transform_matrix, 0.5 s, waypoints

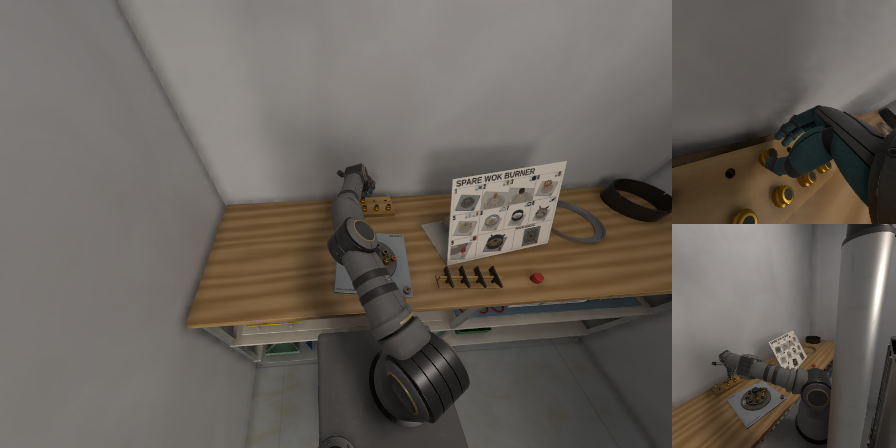R 705 -14 59, 15 11 -98, 59 -81 0, 26, tips 13 20 105, 20 59 106, 5 59 105. Base. Camera 17 153 693, 64 -5 -76, -7 -100 0
matrix: 0.792 0.591 0.152 0.705 0.581 -0.807 0.107 -0.014 0.186 0.004 -0.983 0.059; gripper: 0.026; thumb: 0.013 0.020 0.105; index: 0.020 0.059 0.106; middle: 0.005 0.059 0.105
base: 0.000 0.000 0.000

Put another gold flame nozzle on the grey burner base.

matrix: 0.790 0.594 0.152 0.704 0.584 -0.804 0.109 -0.013 0.187 0.003 -0.982 0.032; gripper: 0.027; thumb: 0.012 0.020 0.105; middle: 0.005 0.060 0.105
